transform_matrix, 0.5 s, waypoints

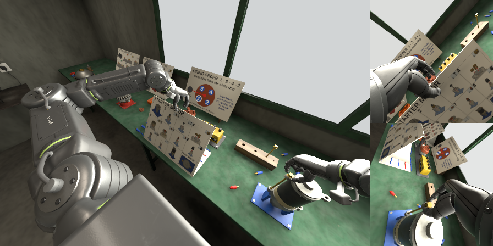R 478 -115 247, 0 -2 -100, 60 80 -2, 9, tips 14 24 104, 12 55 105, 5 37 60, -8 33 53, -18 32 49. L 454 357 317, 0 0 -100, -98 17 0, 33, tips 12 -16 105, 20 -62 105, 5 -63 106, -8 -34 55, -18 -33 50. Base. Camera 115 54 666, 55 45 -70, 64 -77 0
right matrix: -0.802 0.597 -0.004 0.478 0.597 0.802 -0.018 -0.115 -0.008 -0.016 -1.000 0.247; gripper: 0.009; thumb: 0.014 0.024 0.104; index: 0.012 0.055 0.105; middle: 0.005 0.037 0.060; ring: -0.008 0.033 0.053; little: -0.018 0.032 0.049
left matrix: -0.175 -0.985 -0.001 0.454 -0.985 0.175 -0.004 0.357 0.004 0.001 -1.000 0.317; gripper: 0.033; thumb: 0.012 -0.016 0.105; index: 0.020 -0.062 0.105; middle: 0.005 -0.063 0.106; ring: -0.008 -0.034 0.055; little: -0.018 -0.033 0.050
base: 0.000 0.000 0.000

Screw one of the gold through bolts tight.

right matrix: -0.845 0.535 0.000 0.480 0.535 0.845 -0.003 -0.115 -0.002 -0.003 -1.000 0.248; gripper: 0.010; thumb: 0.012 0.023 0.104; middle: 0.005 0.037 0.061; ring: -0.008 0.033 0.055; little: -0.018 0.033 0.049
left matrix: -0.175 -0.985 -0.002 0.454 -0.985 0.175 -0.004 0.357 0.004 0.001 -1.000 0.317; gripper: 0.034
